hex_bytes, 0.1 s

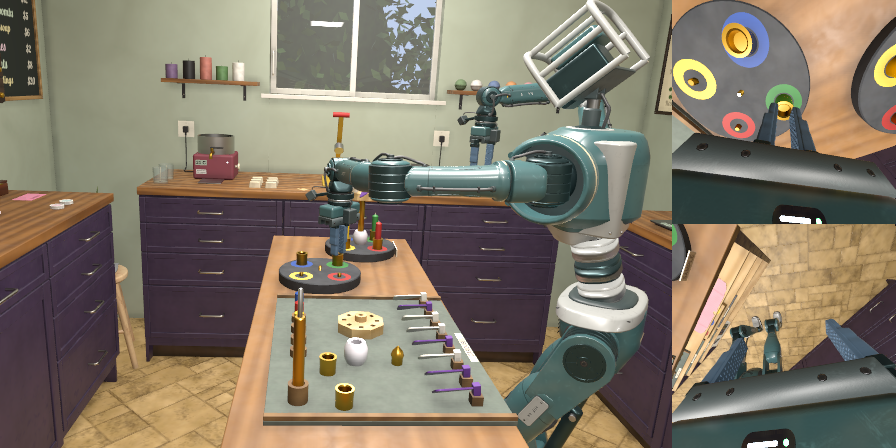R 457 227 1724, 0 100 0, 58 0 81, 110. L 23 418 1399, 0 100 0, 65 0 76, 18. Base. Camera 1368, 1 24 97, 100 -4 0

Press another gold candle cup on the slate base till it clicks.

800800800800800800000800800800800800800D71800800800
